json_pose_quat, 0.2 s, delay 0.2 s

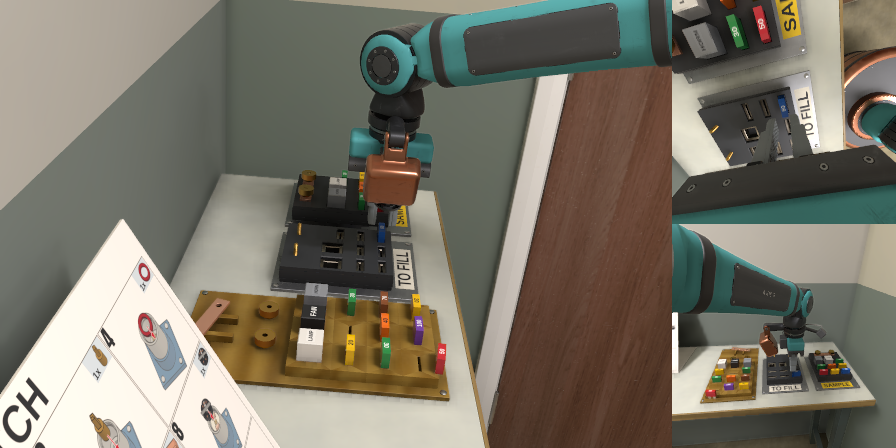R 370 -409 74, 0 0 -100, -95 32 0, 18. Camera 710 424 521, -27 -84 -46, -96 27 7
{"arm": {"position": [0.370, -0.409, 0.074], "rotation": [0.001, -0.585, 0.811, -0.001], "gripper": 0.018}}

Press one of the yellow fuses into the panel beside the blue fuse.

{"arm": {"position": [0.420, -0.306, 0.077], "rotation": [0.001, -0.585, 0.811, 0.000]}}
